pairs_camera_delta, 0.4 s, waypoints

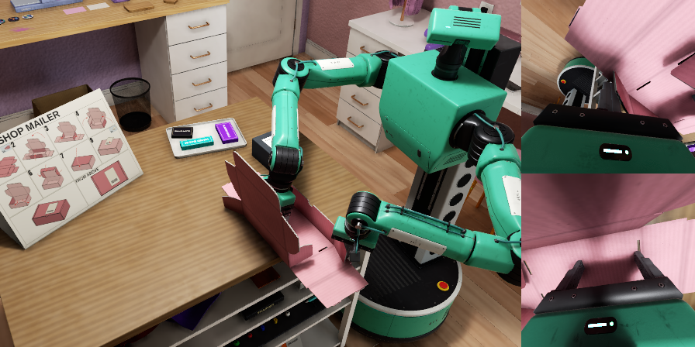R 28 134 1379, -18 81 55, -54 -55 63, 96. L 243 215 1286, -1 61 79, -92 -32 23, 0. Base. Camera 1864, 3 -77 -64

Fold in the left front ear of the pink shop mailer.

R: position x=+0 y=+12 z=+11 rotation rx=+0.2 ry=-0.3 rz=-0.6 grip=+1 | L: position x=-60 y=+3 z=-15 rotation rx=-0.1 ry=-0.1 rz=-0.5
